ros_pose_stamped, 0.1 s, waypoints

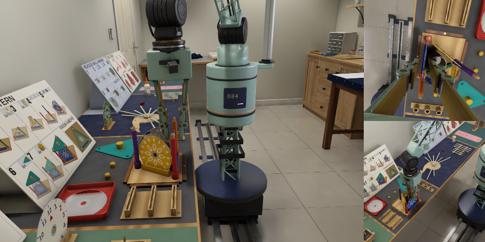R 799 -315 132, 0 0 -100, 0 -100 0, 30. Camera 1536 -278 429, -94 -2 -34, 0 100 -4
pose: {position: {x: 0.7990, y: -0.3153, z: 0.1317}, orientation: {x: 1.000, y: 0.001, z: 0.001, w: 0.000}}
gripper: {position: 0.0300}

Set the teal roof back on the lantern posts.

pose: {position: {x: 0.7970, y: -0.3179, z: 0.1727}, orientation: {x: 1.000, y: 0.001, z: -0.001, w: 0.001}}
